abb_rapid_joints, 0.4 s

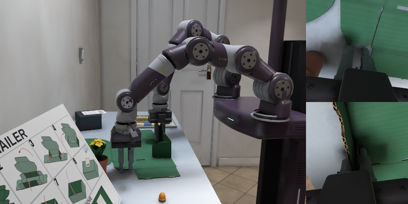R joints -19 28 29 100 1 24 -73, 407 -69 22, 0 1 -100, 100 2 0, 14. L joints 2 54 15 63 1 48 -92, 574 205 21, 0 -1 -100, -100 0 0, 20. Torso joints 695. Base. Camera 639 1087 413, -17 -97 -19, -99 17 1
T_ROB_R: MoveAbsJ [-18.7,27.7,28.5,99.6,1.2,24.3,-73.5], vmax, fine, tool0;
T_ROB_R: g_MoveTo 13.7;
T_ROB_L: MoveAbsJ [2.0,53.6,14.8,63.3,0.6,48.0,-92.2], vmax, fine, tool0;
T_ROB_L: g_MoveTo 19.8;
Set_torso [695.1];
Set_base [0.0,0.0,0.0];

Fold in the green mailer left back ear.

T_ROB_R: MoveAbsJ [-18.9,28.7,29.0,99.2,0.1,23.2,-73.3], vmax, fine, tool0;
T_ROB_R: g_MoveTo 0.0;
T_ROB_L: MoveAbsJ [2.3,55.0,15.0,62.7,0.4,47.0,-92.3], vmax, fine, tool0;
Set_base [0.0,0.1,0.0];
